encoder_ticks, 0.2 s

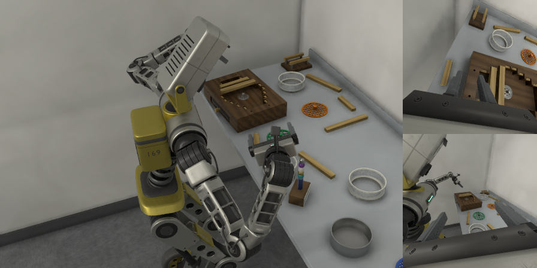R joints 24 50 39 118 -43 92 -34, 282 -271 344, 20 97 -12, 95 -16 26, 110. L joints 113 118 -91 115 -96 72 12, 337 552 164, 65 11 -75, 24 -97 7, 35. Torso joints 365. Base. Camera -77 -1284 1174, 12 79 -61, 97 -21 -8
2318,2621,2496,3396,1561,3096,1664,110,3339,3390,1017,3356,957,2868,2182,35,365,0,0,2048

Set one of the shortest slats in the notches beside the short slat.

2317,2620,2496,3396,1560,3097,1663,110,3338,3396,998,3270,952,2855,2087,35,366,0,0,2048
